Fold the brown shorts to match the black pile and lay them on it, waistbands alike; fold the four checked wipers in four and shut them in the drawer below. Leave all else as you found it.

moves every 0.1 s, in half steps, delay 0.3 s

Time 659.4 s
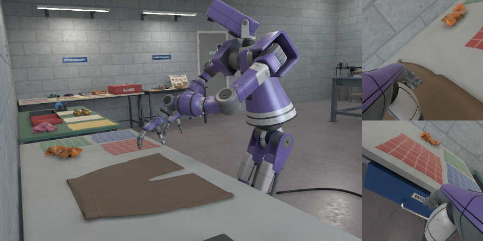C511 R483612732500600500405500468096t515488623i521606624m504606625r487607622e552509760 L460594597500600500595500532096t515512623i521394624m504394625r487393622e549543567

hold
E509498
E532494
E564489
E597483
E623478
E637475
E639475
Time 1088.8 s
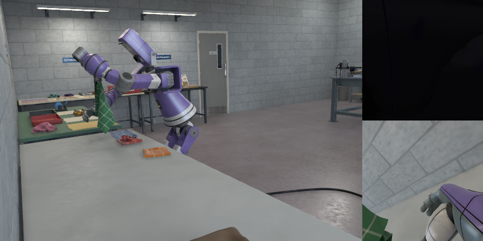C511 R350579736549531418414500449062t515508624i521585626m504586625r487586622e369545855 L372521709506597523478524406000t515456623i522445626m504448624r487451622e419521671

R492468468499472497500
R495468468498470499500
R497472469498470499500t500505500i500498500m500499500
R498476470501470498500t500501500r500499500
R503480470499470497500t500504500i500498500m500498500e474484440
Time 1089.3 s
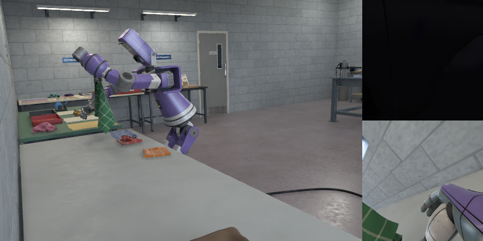C511 R349571730566529430427500432061t515509624i521585626m504585625r487585622e360538845 L372521709506597523478524406000t515456623i522445626m504448624r487451622e419521671

R506484469498470499500t500501500i499500500m500499500e477490437
R505488466498470499500t500499500
R506494469498472499500t500500499i500499500r500499500
R511498472498482499500t500499500m500499500
R518500476500492500500t500501500i500498500m500498500r500498500
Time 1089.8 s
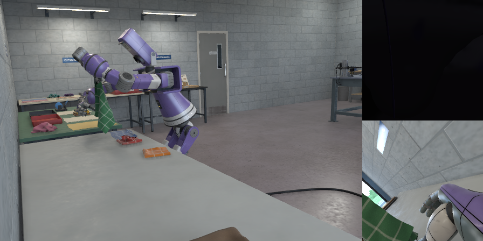C511 R350566722583527452450500413056t515512625i521583626m504583625r487584622e354536828 L372521709506597523478524406000t515456623i522445626m504448624r487451622e419521671

R527504480i500499500
R536508483i500499500m500498500r500498500
R540512485t500504500i500498500
R538514489t500501500i500500499
R534512491i500499500
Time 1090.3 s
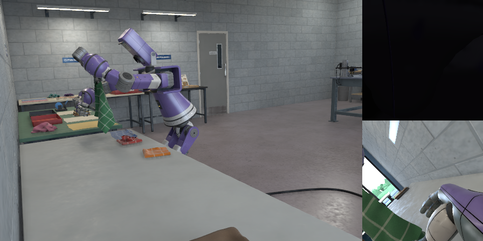C511 R355566715589526462460500408054t515512624i521582626m504582625r487582622e353537821 L372521709506597523478524406000t515456623i522445626m504448624r487451622e419521671

R526510494
R514506499
R504502500
hold
hold
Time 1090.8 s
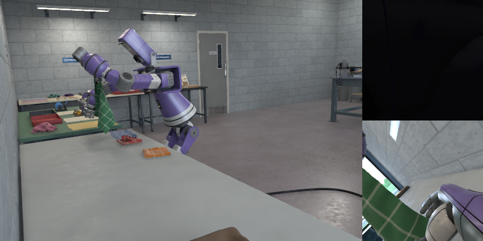C511 R364569713589526462460500408052t515514624i521580625m504581626r487581622e353538822 L372521709506597523478524406000t515456623i522445626m504448624r487451622e419521671

Rt500503500i500497500m500497500r500497500
Ri500498500m500499500r500495500
Rt501515498i500492499m500496499r500495500
Rt500503500i500497500m500496500
Rt501510499i500493499m500495499r500494500
Rt499495501i500501500m500499500r500500499
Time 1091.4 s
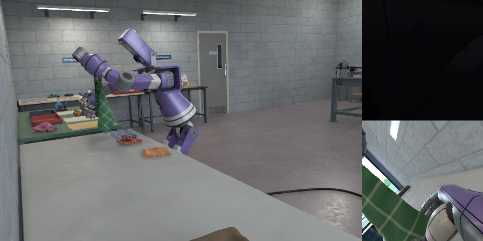C511 R364569713588526462460500408043t515519624i521576625m504578625r487577622e353538822 L372521709506597523478524406000t515456623i522445626m504448624r487451622e419521671

Rt500499500i500498500m500498500r500498500
Rt499500501i500498501m500496501r500497500
Rt500502500
Rt500507499i500497499m500498499r500495500
Rt500502500i500497500m500498500r500498500
Rt500503500i500495500m500495500r500496500
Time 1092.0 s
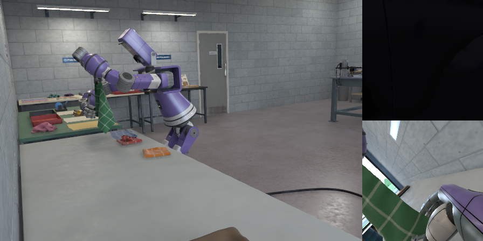C511 R364569713588526462460500408034t515523624i521571626m504572625r487571622e353538822 L372521709506597523478524406000t515456623i522445626m504448624r487451622e419521671

Rt500502500
Rt500501500i500499500m500499500r500496500
Rt501510498i500494499m500498499r500495500
Rt500500501i500499500m500498500r500499500
Rt500503499i500497499r500498500
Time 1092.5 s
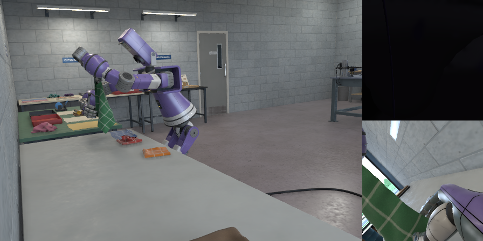C511 R364569713588526462460500408023t515527624i521565625m504566625r487566622e353538822 L372521709506597523478524406000t515456623i522445626m504448624r487451622e419521671

Rt499497501i500503501r500502500
Rt499501500i500498500m500498500r500497500
Rt500502501i500497501m500495500
Rt500501500i500499500m500499500r500495500
Rt501509498i500495498m500497499r500495500
Rt500502500i500496500m500498500r500498500
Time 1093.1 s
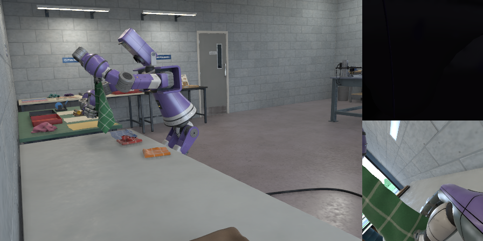C511 R364569713588526462460500408017t515531624i521562625m504563625r487562622e353538822 L372521709506597523478524406000t515456623i522445626m504448624r487451622e419521671

Rt500503500m500496500r500495500
Rt499501501i500497501m500496501r500495500
Rt500503501i500494500m500495500r500494500
Rt500504501i500494500m500495500r500494500
Rt500505500i500493499m500494500r500494500
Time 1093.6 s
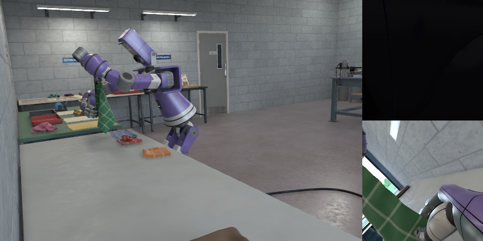C511 R364569713588526462460500408007t515536624i521557626m504558625r487555622e353538822 L372521709506597523478524406000t515456623i522445626m504448624r487451622e419521671

Rt500507500i500494498m500495500
Rt500508499m500494499
Rm500498499
Rt502520492i499487495m500494497
Rt504532484i498480491m501491494
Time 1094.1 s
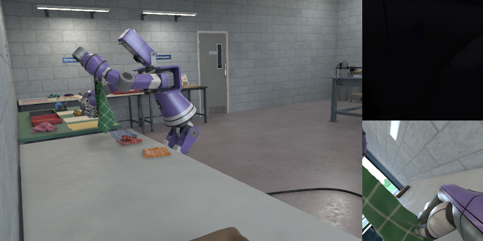C511 R364569713588526462460500408000t515539626i521551626m504551626r487547622e353538822 L372521709506597523478524406000t515456623i522445626m504448624r487451622e419521671

Rt505537480i496477489m501489494
Rt505536480
hold
Ri496478489m502490495
Rt505536481
hold
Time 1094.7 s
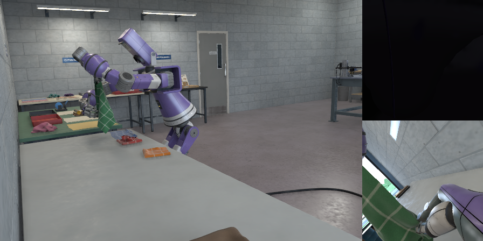C511 R364569713588526462460500408000t515542625i522550626m503548625r487547622e353538822 L372521709506597523478524406000t515456623i522445626m504448624r487451622e419521671

hold
hold
hold
hold
hold
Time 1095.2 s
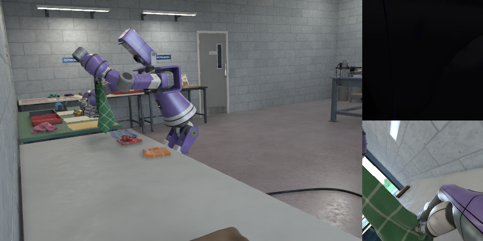C511 R364569713588526462460500408000t516542625i522550626m507549625r487547622e353538822 L372521709506597523478524406000t515456623i522445626m504448624r487451622e419521671

R495500509500502504500 L498502499500498500500
R489500519500506509500 L496506498500494500500e509500491
R481498531501510514500 L496510498500492500500e514500487
R477496538504514518500 L495514497499490502500e518502485
R477494542503516520500 L493516496499488502500
R477494542502516522500 L494516494502488501500
R475494541503516524500e512458550 L494516494502488501500
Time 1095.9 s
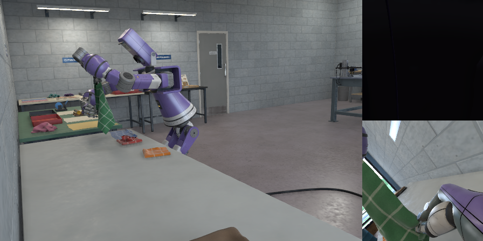C511 R361569718584534457455497411000t516542625i522550626m507549625r487547622e354535829 L371523709505597523482524405000t515456623i522445626m504448624r487451622e422521669

R476494539504516523500 L493516496500488500500
R477492538504518523500 L493518496500486500500
R478490536503516524500e518464542 L493516496500486500500
R480486537503516524500e518456537 L492516493500488500500
R482482533504516523500 L494516494500488500500
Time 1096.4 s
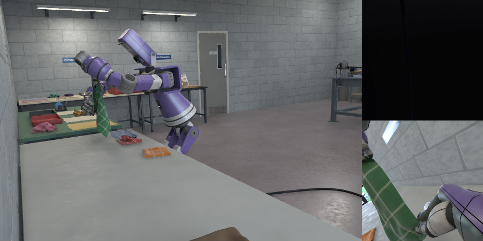C511 R354568728567551446443489419000t516542625i523550626m507549625r487547622e358526843 L369527708502597524493524403000t515456623i522445626m504448624r487451622e425525666

R480478532504516523500 L493518496500488500500
R481472531504516523500 L493514496500488500500
R483472527504516523500 L493516496500488500500
R485470524504516523500 L494516494500488500500
R488470518504516523500 L494516494502488501500
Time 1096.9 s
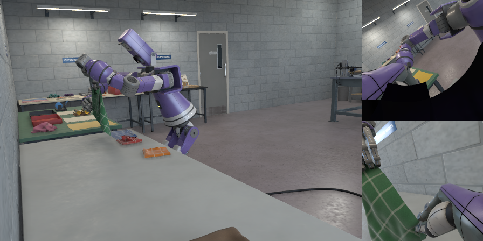C511 R347563738545565438434477428000t516542625i523550626m507549625r487547622e363515853 L367532706499597524505524403000t515456623i522445626m504448624r487451622e428528664

R491470513504516523500e518458510 L493514496502488501500
R491470513504516523500e518480517 L494516494500488500500
R491470516504518525500e519490519 L491516495499488502500
R492470514504518525500e515496518 L493516496500488500500
R492466510504516523500e513496514 L493516496500486500500
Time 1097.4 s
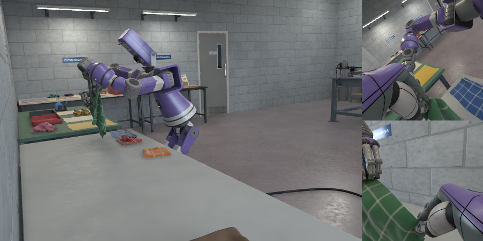C511 R343555742521573435430465438000t516542625i523550626m507548625r487547622e369504857 L365536705496597524516525404000t515456623i522445626m504448624r487451622e431531662

R494466506504516523500e509500512 L494516494500486500500
R497468505502516522500e506506510 L494514494500488500500
R498470504502512517500e503504506 L496510495500492500500
R497478501502508513500e501500503 L497510496500494500500
R497488501501504507500e500502500 L497506496
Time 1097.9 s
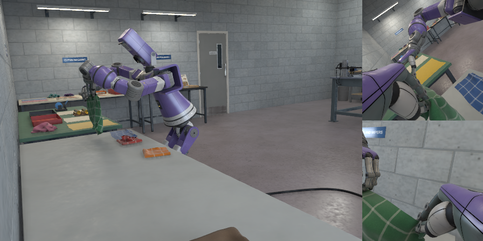C511 R340547745493577437430451448000t516542625i523550626m507548625r487547622e372503860 L363541704493597524527525407000t515456622i522445626m504447624r487451622e434534660

hold
hold
hold
hold
hold
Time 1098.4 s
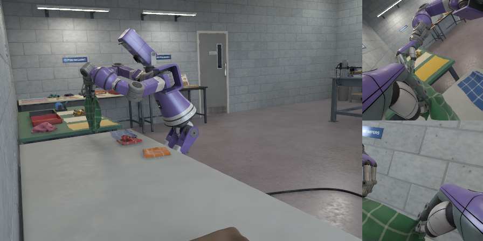C511 R340543746484577438431446451000t516542625i523550626m507548625r487547622e372503860 L362542704492597523530525408000t515456622i522444626m504447625r487451622e435534660

hold
hold
hold
hold
hold
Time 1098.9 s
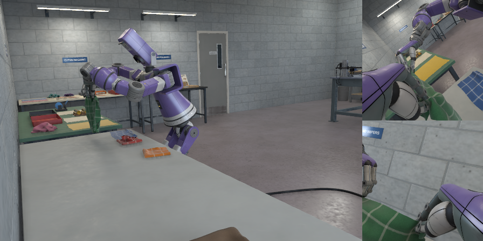C511 R340543746484577438431446451000t516542625i523550626m507548625r487547622e372503860 L362542704492597523530525408000t515456622i522444626m504447625r487451622e435534660

hold
hold
hold
hold
hold
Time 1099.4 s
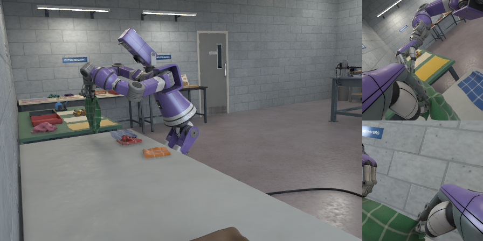C511 R340543746484577438431446451000t516542625i523550626m507548625r487547622e372503860 L362542704492597523530525408000t515456622i522444626m504447625r487451622e435534660

hold
hold
hold
hold
hold
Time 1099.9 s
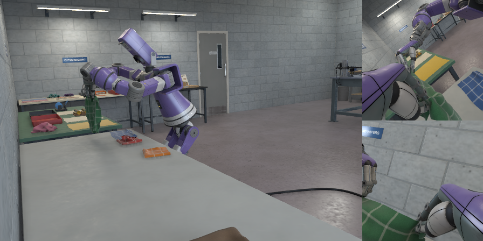C511 R340543746484577438431446451000t516542625i523550626m507548625r487547622e372503860 L362542704492597523530525408000t515456622i522444626m504447625r487451622e435534660

hold
hold
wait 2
R490498497500500500500 L493498496496498503500
R481496494499502502500e493506496 L482496495492498507500
R470496493e490510492 L473496492488498509500
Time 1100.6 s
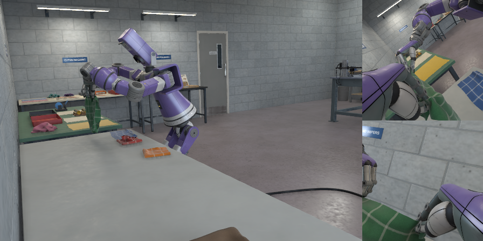C511 R340543746484577438431446451000t516542625i523550626m507548625r487547622e372503860 L362542704492597523530525408000t515456622i522444626m504447625r487451622e435534660

R462496491501502503500e488508489 L465496490486498513500
R457496488500502504500e485508482 L458496489485496515500
R455496487500502504500e485508482 L458496486482496515500
R453496486500504504500e483510481 L458496486482498515500
R453498486500504504500e483512481 L458498486482498515500
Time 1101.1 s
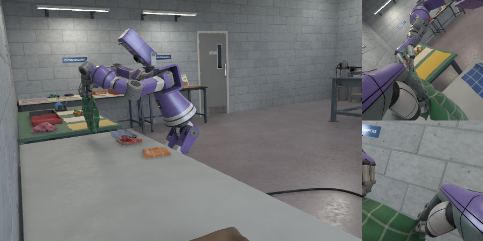C511 R333542744481577439431445452000t516542625i523550626m507548625r487547622e369505857 L355542702484598515530519407000t515456622i522444626m504447625r487451622e431531662

R453498486500504504500e482516479 L456500485482496515500
R453500486498502504500e484512480 L456502485482496515500
R452500483498502504500e483502473 L455498482482496515500
R450502479500502504500e482498470 L452502479483498514500
R444504476500502504500e481498464 L448504474484498512500
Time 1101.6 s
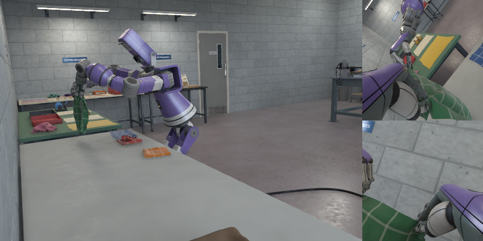C511 R320541739476576440432443454000t516542625i523550626m507548625r487547622e364507851 L343541698470595499531509405000t515456622i522444626m504447625r487451622e426528665

R444506474500502504500 L447506471486498513500
R445508472 L448508469486496513500
R446510470498504504500 L448510467486496513500
R451512473498504504500 L453512470486498513500
R454514475500502504500 L458514473484498512500
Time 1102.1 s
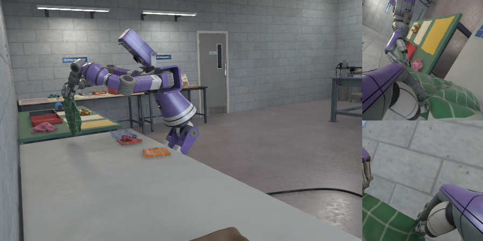C511 R306542733473576441433441455000t516542625i523550626m507548625r487547622e359507841 L329542692459590486532500405000t516456622i522444626m504447625r487451622e420525671

R463514480500502504500 L467516477484496512500
R472516485 L474518481486496513500
R484522491501502503500 L486522488487498511500
R497524501501502503500 L500524496491498509500
R511534508499502502500 L514534503
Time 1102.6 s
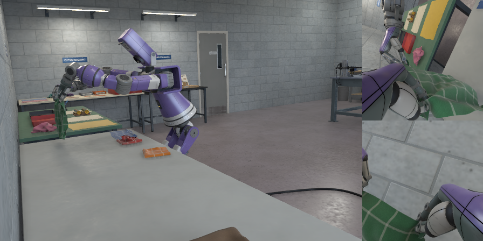C511 R295546726469575441434439457000t516542625i523550626m507548625r487547622e355511832 L317546685450583474535492407000t516456622i522444626m504447625r487451622e416525675

R522542514e503530520 L525542509
R528542520 L530542512
R530536521 L534536514
R532532520 L535532515
R534530521 L534530516
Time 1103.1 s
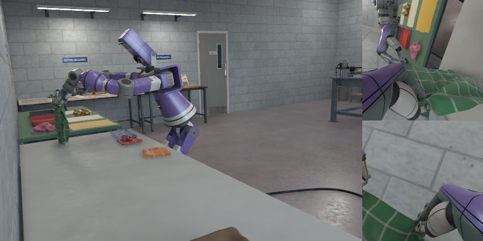C511 R297554727467574442434438458000t516542625i523550626m507548625r487547622e355518834 L319554686446579470536489407000t516456622i522444626m504447625r487451622e422533670

R535530524 L537530516
R536530522 L537528516
R534530521 L536530517
R531530522e511514522 L534530516e529512484
R534534521e511514522 L535532515
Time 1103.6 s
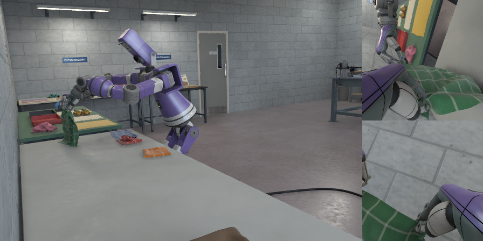C511 R306562732467574442434438458000t516542625i523550626m507548625r487547622e357524841 L329562691446578470536489407000t516456622i522444626m504447625r487451622e430540664

R534534521e511514522 L535534515
R532536520 L535536515
R531532519 L534532514
R532534520 L533534516
R532534520 L533534516
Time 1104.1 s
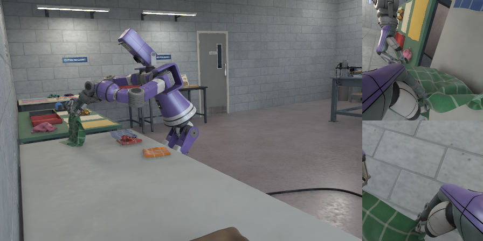C511 R315571737467574442434437458000t516542625i523550626m507548625r487547622e360528847 L338571696446578470536489407000t516456622i522444626m504447625r487451622e438545661

R532534520 L533532516
R532536520 L534534514
R532534520 L534534514
R532534520 L533534516
R532534520 L533534516
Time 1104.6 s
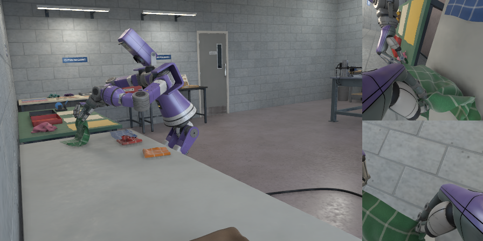C511 R324579742467574442434437458000t516542625i523550626m507548625r487547622e363534851 L347579701446578470536489407000t516456622i522444626m504447625r487451622e444550659

R532536520e509510509 L535534515
R532536520 L534532514
R532534520 L533532516
R532534520 L533534516
R535534519 L534534514
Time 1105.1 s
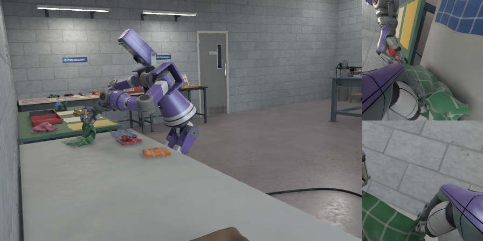C511 R333588747467574442434437458000t516542625i523550626m507548625r487547622e365537854 L356588706446578470536489407000t516456622i522444626m504447625r487451622e451555659

R535534519 L535534515
R534534521 L534532516
R534532521 L533532516
R534532521 L534532516
R532530520 L533530516
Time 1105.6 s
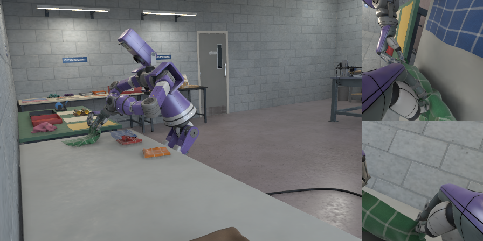C511 R342597751467574442434437458000t516542625i523550626m507548625r487547622e368542856 L365597710446579470536489407000t516456622i522444626m504447625r487451622e457559659

R531530519e505508503 L529528514
R525524513 L525522509
R518518510 L519516506
hold
R504506505 L503504499
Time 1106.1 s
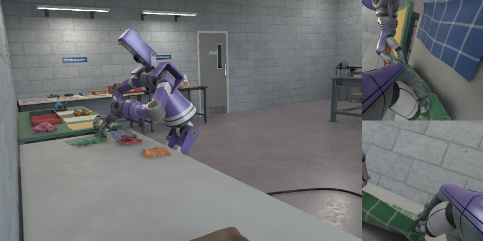C511 R350604756467574442434437458000t516542625i523550626m507548625r487547622e370545857 L373604715446579470536489407000t516456622i522444626m504447625r487451622e463564660

hold
hold
Lt504472485
Lt502483492i498513494m501503498r500495500
Lt500504499i499498498m500492500r500489500
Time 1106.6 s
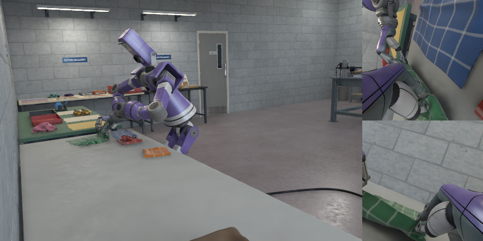C511 R352606757467574442434437458000t516542625i523550626m507548625r487547622e371546857 L375606716446579470536489407000t516456622i522444626m504447625r487451622e464564660

Lt500519502i499488500m500485501r499478501
Lt500522503i500487500m500486501r500484500
Lt500518502i500489500m500491500r501490499
Lt500506501i500496500r501498499
Lt500501500
Lm500501500
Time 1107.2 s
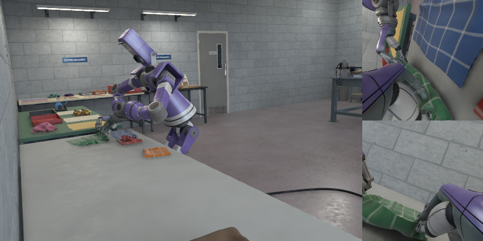C511 R352606757467574442434438458000t516542625i523550626m507548625r487547622e371545858 L375606716446579470536489407030t515476625i521431625m504430626r487430622e464564660

Li500501500m500501500
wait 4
L502500501i500499500m500499500r500499500
L510498503
L522498505499500502500t500502500i500498500m500498500r500498500
L533494507498502504500
L536490506498500504500t500502500i500498500m500498500r500498500
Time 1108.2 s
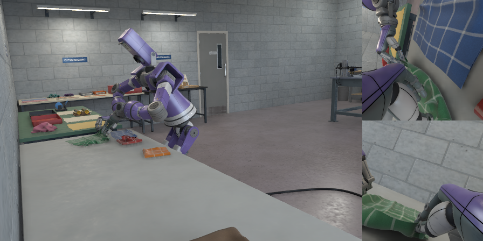C511 R352606757467574442434438458000t516542625i523550626m507548625r487547622e371545858 L375606716446579470536489407032t515477625i521430625m504430625r488429621e465564660

L532484499502494501500
L525478491508490498500t500502500i500498500m500498500r500498500
L520470484515486497500
L519462474517482498500t500502500i500498500m500498500r500498500
L520460468516482495500i500499500r500499500
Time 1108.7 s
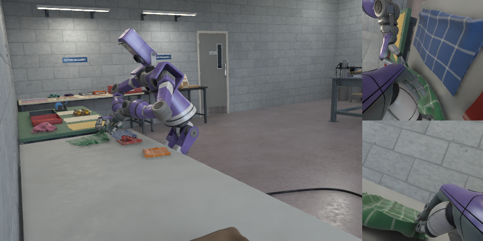C511 R352606757467574441434438458000t516542625i523550626m507548625r487547622e371545858 L384602716446578469539491408037t515479625i521427625m504427625r488426621e472563659

L516464466516482495500t500502500i500498500m500498500r500498500
L512472466517480493500
L508476465518480492500t500502500i500498500m500498500r500498500
L500480466517480489500t500502500
L497484464518478487500t500503500i500498500m500498500r500498500
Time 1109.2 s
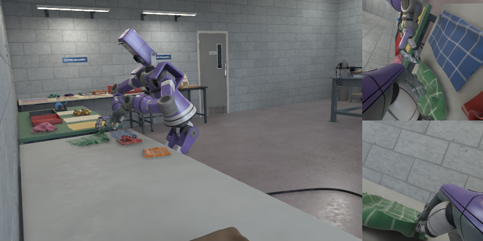C511 R352606757467574441434438458000t516542625i523550626m507548625r487547622e371545858 L389593708454585474555503416042t515482625i521424625m504424625r488424621e481554654

L495486463517478486500
L491486463516480488500t500502500i500498500m500498500r500498500e500478491
L488490464515480490500t500502500i500498500r500498500
L485492465515482490500t500502500i500498500m500498500r500498500
L486494472512486491500
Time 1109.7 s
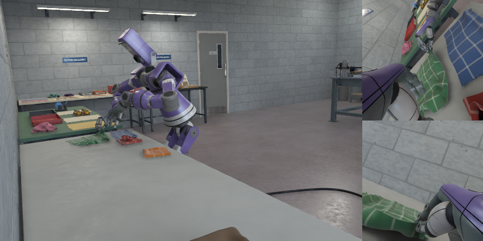C511 R352606757467574442434438458000t516542625i523550626m507548625r487547622e371546858 L388588699469593481571509430048t515485625i521422625m504422625r488421621e483548652

L488498480508490493500
L494500490504494497500
hold
hold
L500500500500500500500
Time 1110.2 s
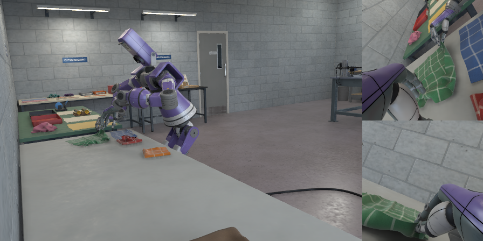C511 R352606757467574442434438458000t516542625i523550626m507548625r487547622e371546858 L386587692478597487579510440051t515486625i521420625m504420625r488419621e482547652

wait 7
L494500511503496499500t500501500i500499500m500499500r500499500
L488500526504490497500t500502500i500498500m500498500r500498500
L482502538505484496500i500498500
L477504547506480494500t500502500i500498500m500498500r500498500
L475504550507478492500t500502500i500498500m500498500r500498500
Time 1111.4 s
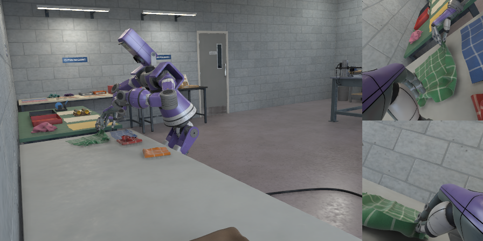C511 R352606757467574442434438458000t516542625i523550626m507548625r487547622e371546858 L385587694479597488581510442052t515487625i521419625m504419625r488419621e479549652

L475506550508476493500t501503500i500498500m500498500r500498500
L476508548507474495500t501503500i500497500m500497500r500497500
L476510544507474495500
L477512538508476493500t500503500i500497500m500497500r500497500
L480516532508476493500r500497500
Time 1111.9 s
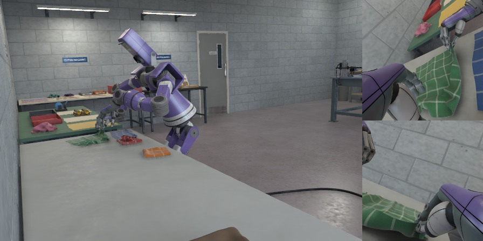C511 R352606757467574442434438458000t516542625i523550626m507548625r487547622e371546858 L379589707487599490591508460059t515490625i521416625m504416625r487416621e464559657

L483518527507476492500t500503500i500497500m501497500r500497500
L485518524507476492500t500503500i500497500r500497500
L486518517508474493500t500503500i500497500m500497500
L487520511507476495500t500503500i500498500m500497500r500498500
L488524505505484491500
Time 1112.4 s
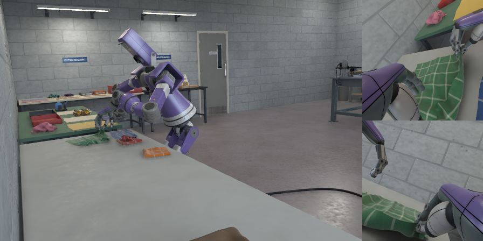C511 R352606757467574442434438458000t516542625i523550626m507548625r487547622e371546858 L374593716495600495599504483067t515494625i521412626m504412625r487411621e452567665

L490530501502492488500t500502500i500499500r500498500
L491540500500496487500i500499500
L493546501500500487500e488504509
L495542502500500491500e496504507
L497536501
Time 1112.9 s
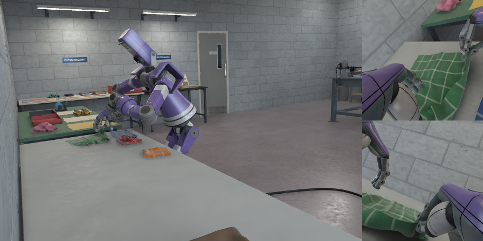C511 R352606757467574442434438458000t516542625i523550626m507548625r487547622e371546858 L371600718505600500600495499074t515498625i521409626m504409625r487408621e448571670

L500528500
R500500500 L501522498t500499500i500501500m500501500r500501500
L503512499t500496500i500502500
L506504501t500499500m500502500r500503500
L509502500t500497500i500502500r500503500
